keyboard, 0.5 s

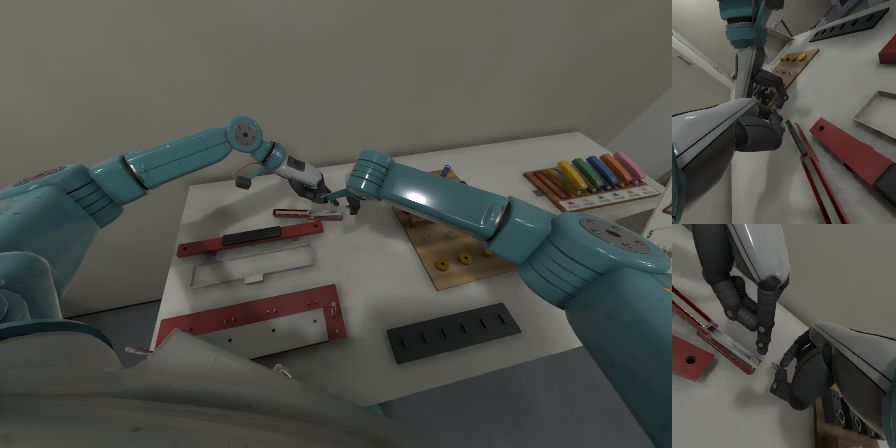R 43 445 389, 1 100 1, 0 -1 100, 0, tips 18 35 107, 19 55 108, 7 45 63. L -62 436 392, 10 99 -1, -99 10 -1, 0, tips 27 -82 89, 21 -110 123, 6 -44 74. Base. Camera 489, 0 80 60, 100 0 0

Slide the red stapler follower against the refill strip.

L> d7 f30 s1 i1 e1 thumb 0 -1 0
